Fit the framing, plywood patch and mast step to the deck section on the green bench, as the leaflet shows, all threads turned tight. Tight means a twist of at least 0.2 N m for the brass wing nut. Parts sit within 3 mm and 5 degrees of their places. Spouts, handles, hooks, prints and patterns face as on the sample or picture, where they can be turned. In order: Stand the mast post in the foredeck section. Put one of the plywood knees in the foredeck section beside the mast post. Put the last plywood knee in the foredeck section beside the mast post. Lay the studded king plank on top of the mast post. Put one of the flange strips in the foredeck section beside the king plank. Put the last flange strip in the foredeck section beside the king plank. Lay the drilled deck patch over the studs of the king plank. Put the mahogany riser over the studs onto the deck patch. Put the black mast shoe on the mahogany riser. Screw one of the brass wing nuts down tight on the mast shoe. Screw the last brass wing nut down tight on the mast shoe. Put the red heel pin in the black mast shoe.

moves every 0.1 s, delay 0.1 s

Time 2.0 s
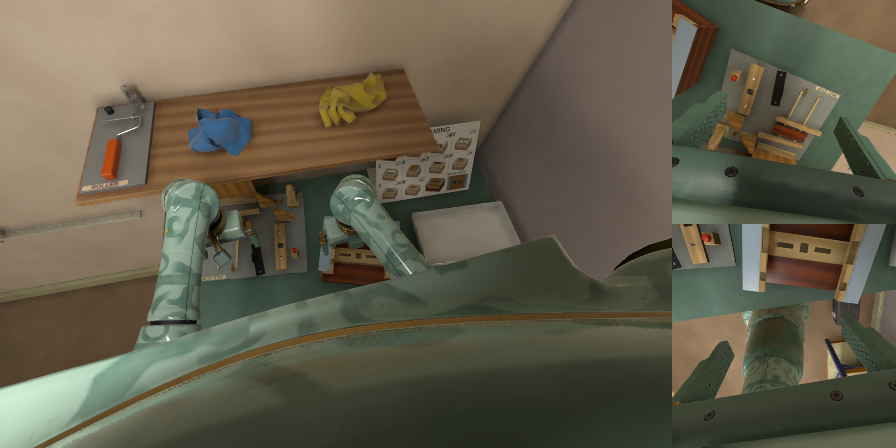C563 R510671320499600499596501528110e552613261 L441664315501600500404501472110e444611242 E485564

hold
R503497501 L500499500500503500500
R507494502502500500500 L501497500500508500500
R514488504503500501500 L502494500500517500500
R521483506504500501500 L503490500500526500500
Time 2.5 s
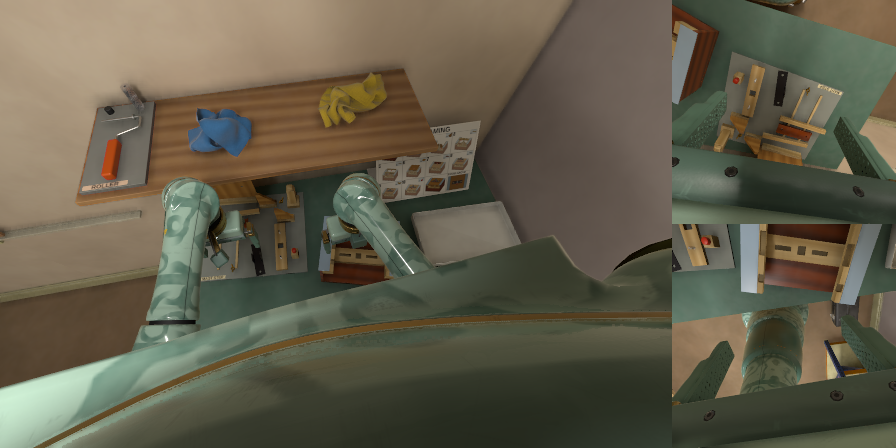C563 R513668321499600502596501528110e554613260 L442663315501600500401501485110e443611242 E485564

R528477508506500502500 L505484500500535500500
R534471510507500502500 L506479500500542500500
R537468511508500502500 L507476500500545500500
R538468512508500502500 L508474500500546500500
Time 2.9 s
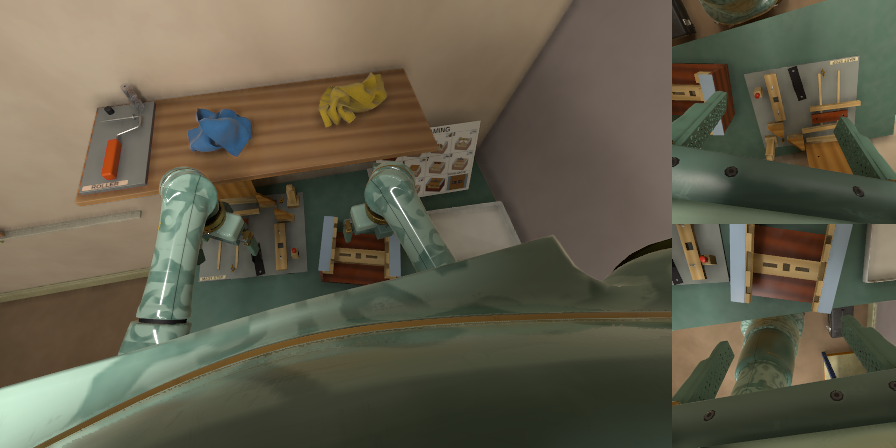C563 R527656325496599512596501528110e562613256 L444654315501600500410500544110e438610243 E485564

R539468512508500502500e525498496 L509472500500546500500e489496508
R539467512508500502500e525498498 L509470500499546500500e490496510
R539467512508500502500e523497498 L509470500499546500500e494496512
R539467512508500502500e522496500 L510469502500546499500e482492515
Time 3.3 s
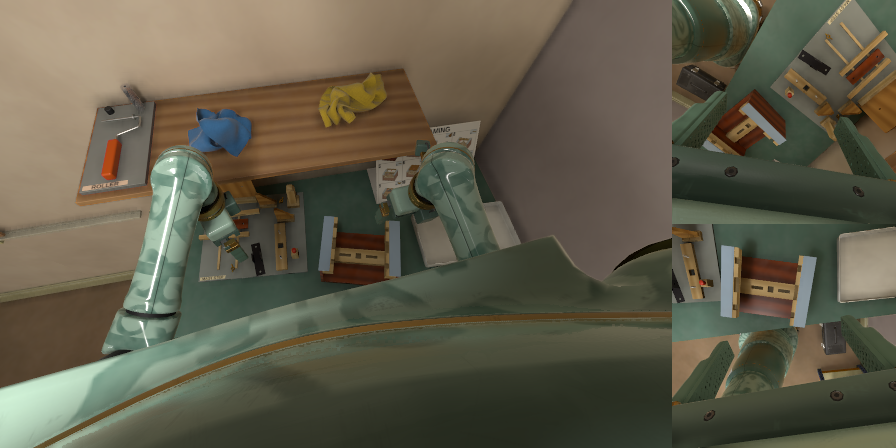C563 R546640331491596525596501529110e573612254 L449640315501600500468500595110e434609247 E485564

R539467512508501502500 L510468502500546499500e458482523
R537467512508501502500 L509468501500546500500e443470530
R533470511507500501500 L508468501500546500500e445462533
R529474509506500501500 L508468501500546499500e454457533
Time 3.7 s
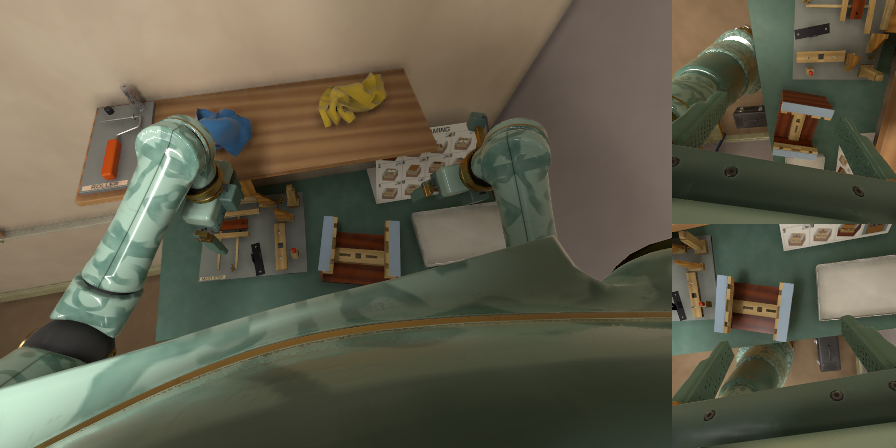C563 R561627337489593536596500529110e583610255 L453626315500600501537499593110e414597258 E485564

R523481507505500501500 L510467500499546499500e464455532
R516487505503500501500 L510467500499546500500e475457529
R509493502502500501500 L510468500500546499500e486465524
L510468500500546499500e491469520
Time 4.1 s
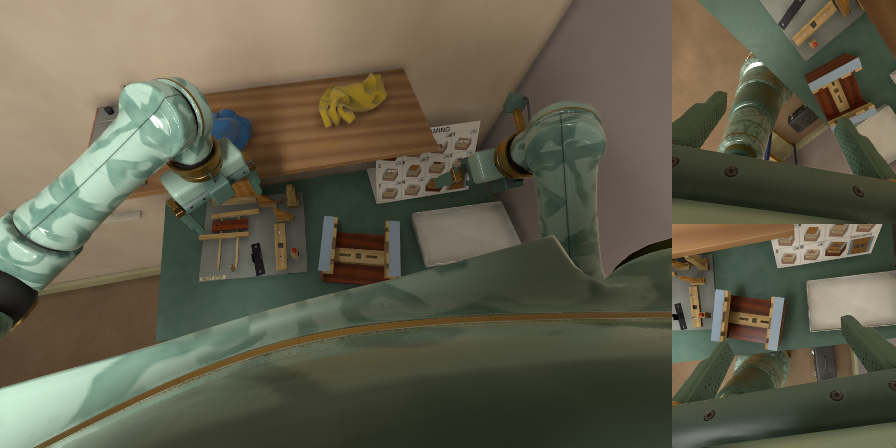C563 R567622338487591540596501529110e587609256 L456614315500600500584500554110e403580270 E485564

R500499500 L509469500500546499500e496473519
L508470501500546500500e498474517
L509473501500546500500e499474516
L508475501500546500500e500478513
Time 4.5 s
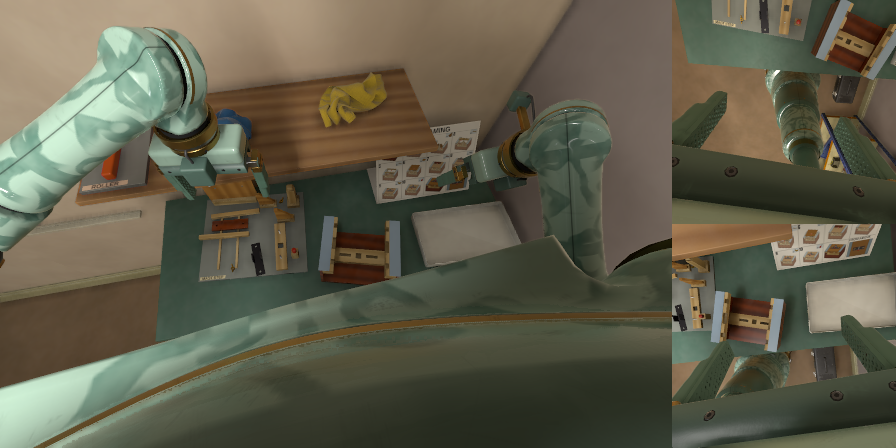C563 R567622339487591540596501529110e587609256 L460602316500600500599500487110e401568278 E485564

R500500499 L507479500500543500500e500482510
L505483499500537500500e500486507
L503489499500528500500e500489505
L502494500500519500500e499493503
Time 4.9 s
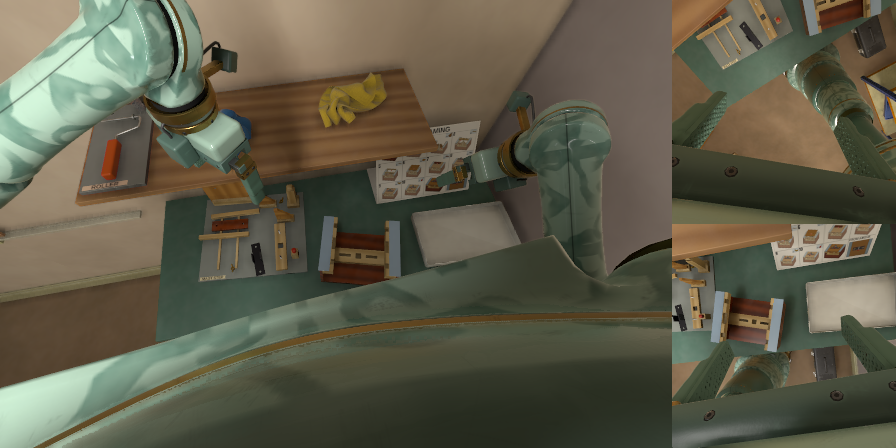C563 R567622338487591540596501529110e587609256 L462594316500600500575500434110e402562281 E485564

L501497500500511499500
hold
L500499500
hold
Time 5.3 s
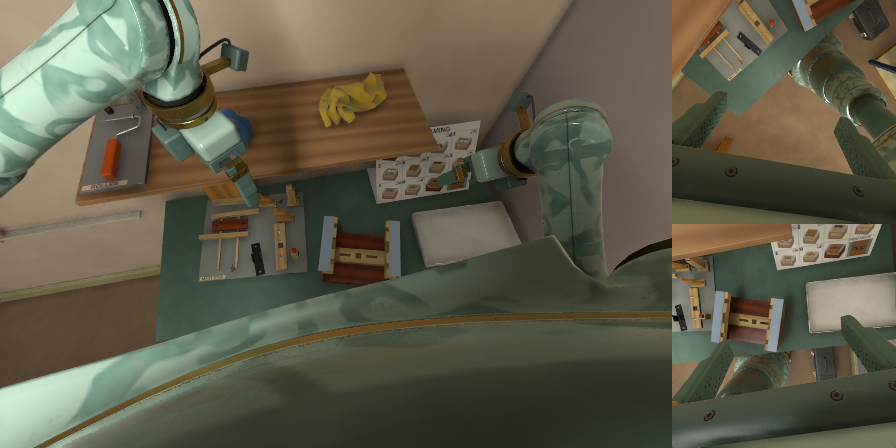C563 R567622338487591540596501529110e587609256 L462594316501600500571499429110e401561281 E485564

hold
B500500497
B498498487
B496497475
B494495463
